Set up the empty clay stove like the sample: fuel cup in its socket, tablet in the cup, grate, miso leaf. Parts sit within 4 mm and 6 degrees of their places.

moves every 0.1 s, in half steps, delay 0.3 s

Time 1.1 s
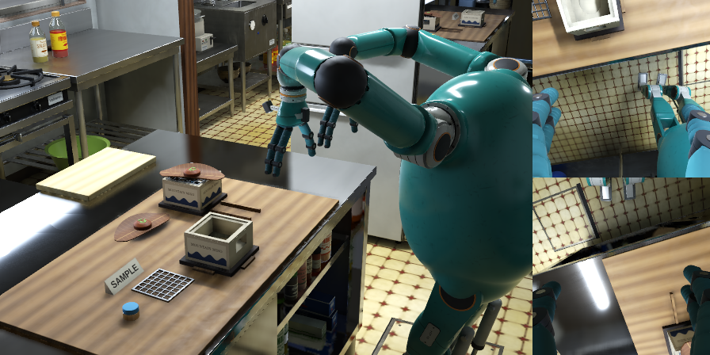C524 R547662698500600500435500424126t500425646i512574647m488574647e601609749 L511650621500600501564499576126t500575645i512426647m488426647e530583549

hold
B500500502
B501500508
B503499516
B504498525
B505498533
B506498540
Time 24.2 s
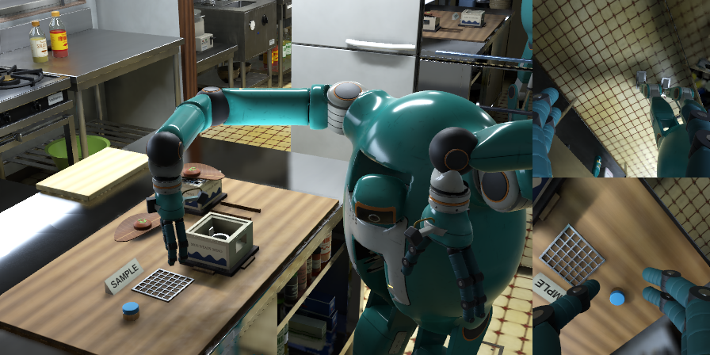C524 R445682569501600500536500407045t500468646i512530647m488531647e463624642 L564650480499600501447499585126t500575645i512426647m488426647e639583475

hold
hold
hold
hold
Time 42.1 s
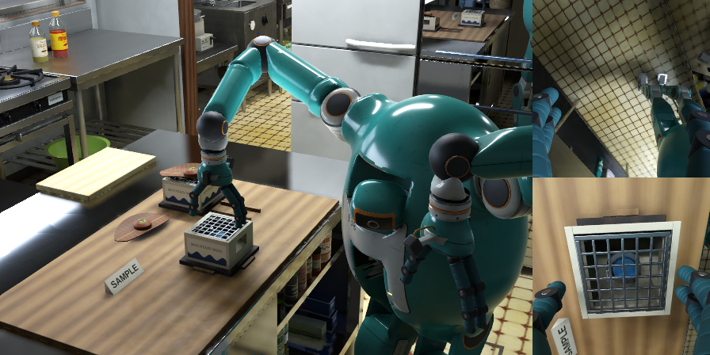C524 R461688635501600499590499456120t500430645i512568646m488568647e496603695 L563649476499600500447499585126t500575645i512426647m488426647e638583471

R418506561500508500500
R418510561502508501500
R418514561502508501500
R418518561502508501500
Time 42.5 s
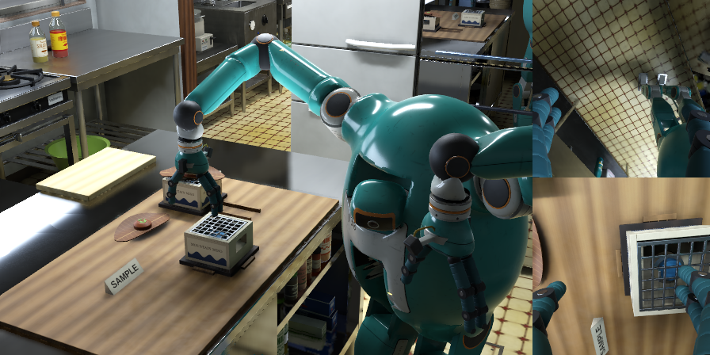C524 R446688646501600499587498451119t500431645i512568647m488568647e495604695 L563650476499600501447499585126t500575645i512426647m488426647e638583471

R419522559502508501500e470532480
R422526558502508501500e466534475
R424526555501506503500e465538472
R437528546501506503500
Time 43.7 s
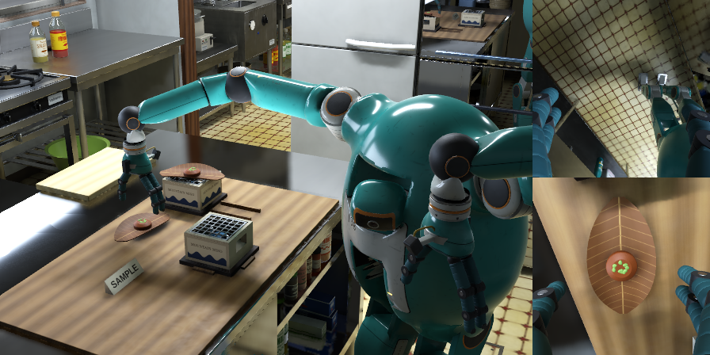C524 R410700673501600499582499442119t500431645i512568647m488568647e480622684 L563649476499600500447499585126t500575645i512426647m488426647e638583471

R501510498
R501522498
R501538498
R501548498500502500500
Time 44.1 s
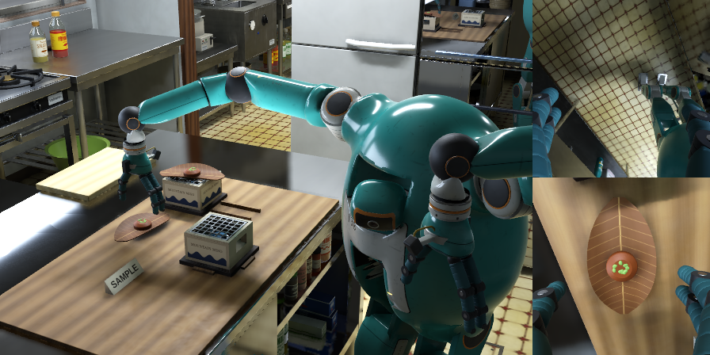C524 R410701673501600499581499442119t500431645i512568647m488568647e480623684 L563649476499600500447499585126t500575645i512426647m488426647e638583471

R501548498
R503540499
R501526498
R500516500
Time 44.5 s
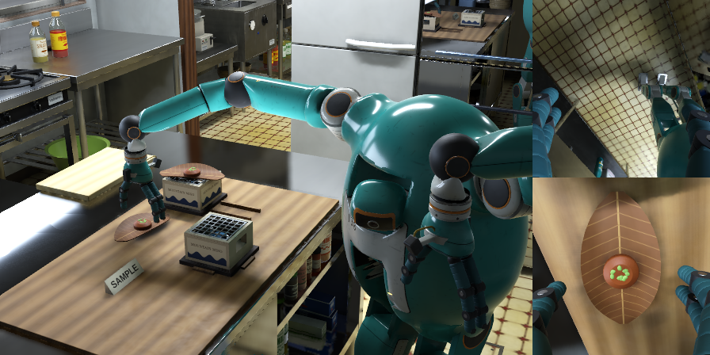C524 R410709672501600499581498441119t500431645i512568647m488568647e479627683 L563650476499600500447499585126t500575645i512426647m488426647e638583471

hold
hold
R500500500
hold
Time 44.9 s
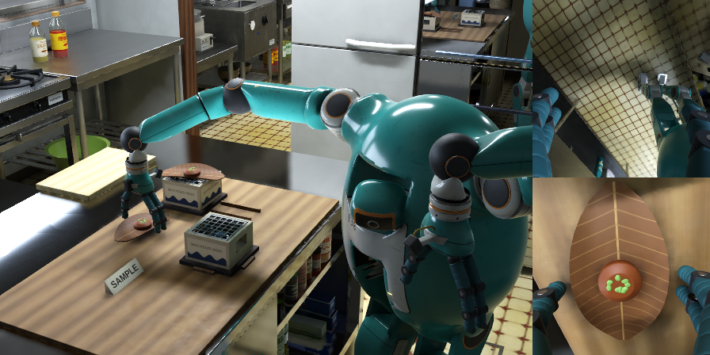C524 R410714672501600499581499441119t500431645i512568647m488568647e479630682 L563649476499600500447499585126t500575645i512426647m488426647e638583471

Rt500505500i500496500m500496500
Rt500512500i500488500m500488500
Rt500512500m500488500
Rt500509500i500489500m500489500
Rt500499501i500501500m500500501
Ri500499500m500498500
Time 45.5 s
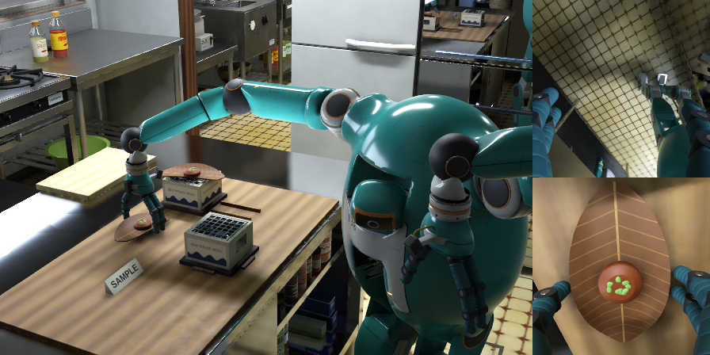C524 R410714672501600499581499441100t500441645i512558647m488558647e479630682 L563650476499600501447499585126t500575645i512426647m488426647e638583471

Rt500503502i500497501m500496501
Rt500506502i500493501m500493501
Ri500494501m500495501
R500492500t500509500i500492500m500492500
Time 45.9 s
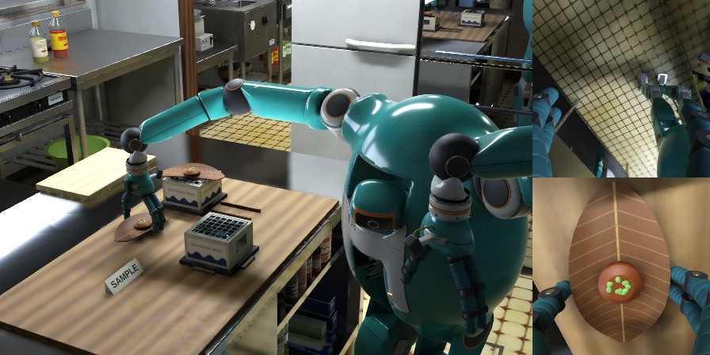C524 R410714672501600499581499441100t500439647i512557647m488557647e479630682 L563650476499600500447499585126t500575645i512426647m488426647e638583471

R500482500
R501464498t500509500
R507446495502498501500
R522432484500496500500
R535426471500496500500
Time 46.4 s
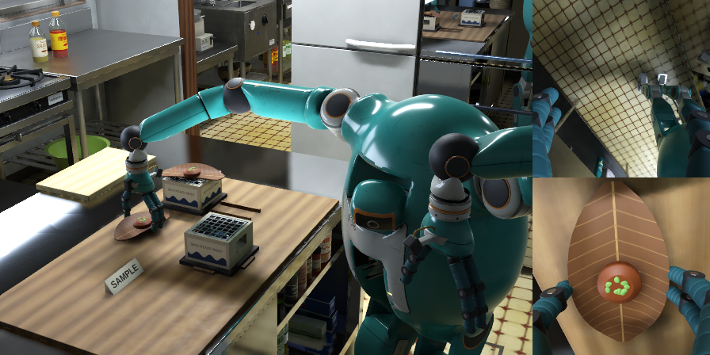C524 R410710672501600499581499441099t500439646i512555647m488555647e479627683 L563650476499600500447499585126t500575645i512426647m488426647e638583471

R552432457500494500500
R565442449500492500500
R574454442498492499500
R579466440498494499500
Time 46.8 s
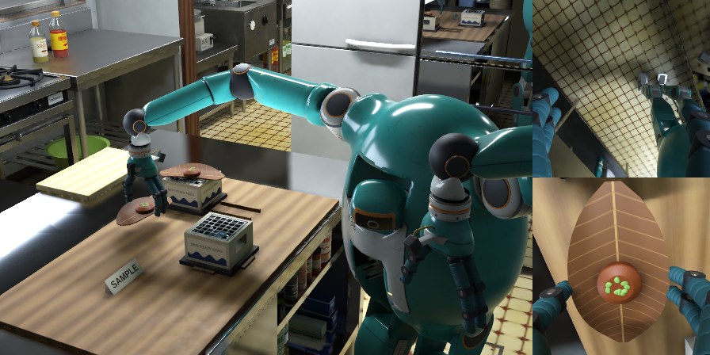C524 R416697667500600500582500443099t500440646i512555647m488556647e485616689 L563649476499600500447499585126t500575645i512426647m488426647e638583471

R581476436499492497500
R582482435499492497500
R582488435499492497500
R584494435498492499500
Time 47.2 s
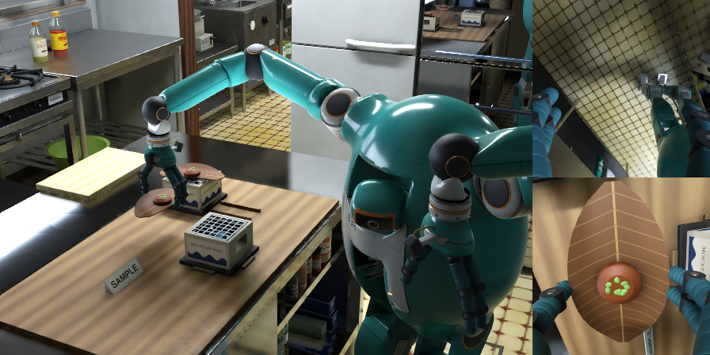C524 R432688655500600500585500448099t500440646i512556647m488556647e493607694 L563650476499600501447499585126t500575645i512426647m488426647e638583471

R581500436498494499500
R577504439499494497500
R565508449
R551512459498496499500
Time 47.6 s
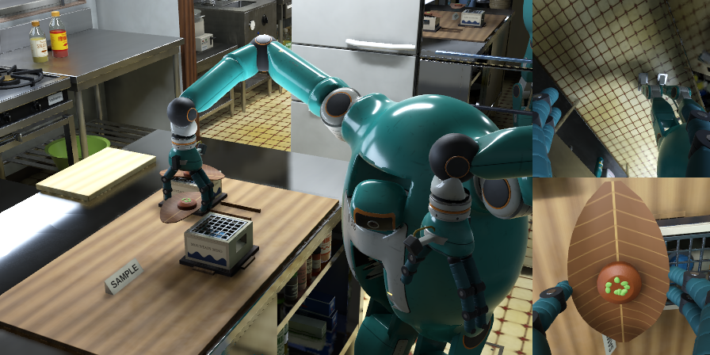C524 R450685641500600500588500453099t500440646i512556647m488556647e496603695 L563650476499600500447499585126t500575645i512426647m488426647e638583471

R533514472
R519512485
R507508495
hold
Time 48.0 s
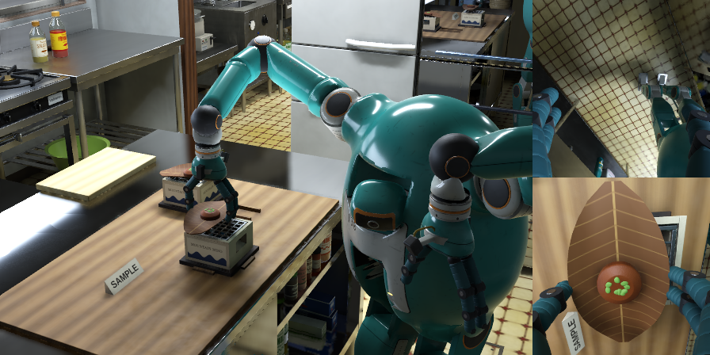C524 R463688630500600500590500456099t500440646i512556647m488556647e494605694 L563650476499600500447499585126t500575645i512426647m488426647e638583471

R500500500
hold
R502500501
R503504506
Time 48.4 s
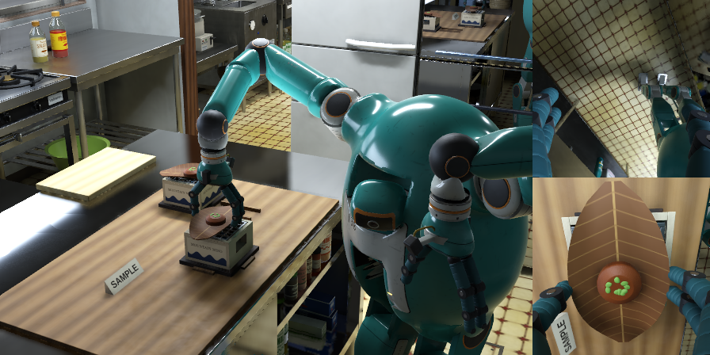C524 R465689629501600499590499456099t500440646i512556647m488556647e493606694 L563649476499600500447499585126t500575645i512426647m488426647e638583471

R508508511
R509512509
R505514507
R501512503
R500508500500502500500
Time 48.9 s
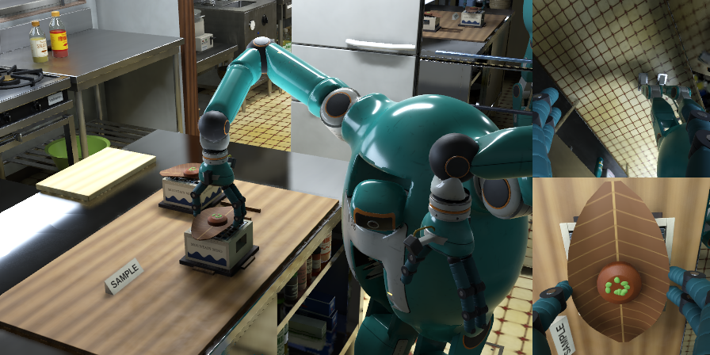C524 R467691631501600499590499456099t500440646i512556647m488556647e494605694 L563649476499600501447499585126t500575645i512426647m488426647e638583471

R500504500
hold
hold
Rt500507501i500495501m500494501
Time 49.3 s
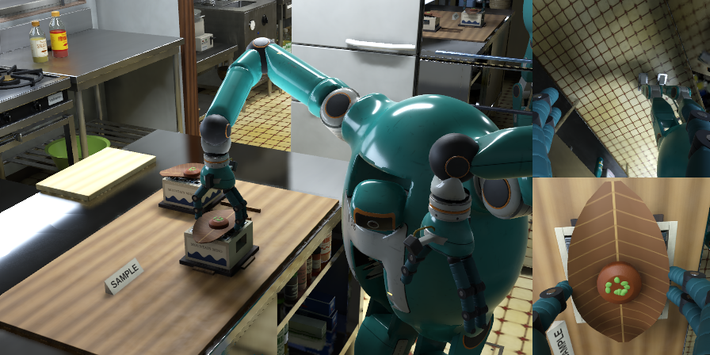C524 R467693631501600499590499455099t500440646i512556647m488556647e494606694 L563650476499600501447499585126t500575645i512426647m488426647e638583471

R500498500t500502500i500498500m500498500
R500496500t500499500i500501500m500501500
R500494500t500498500i500502500m500502500
R500486500t500497500i500503500m500503500
R499474502t500496500i500504500m500504500
R492454516t500491500i500511500m500511500
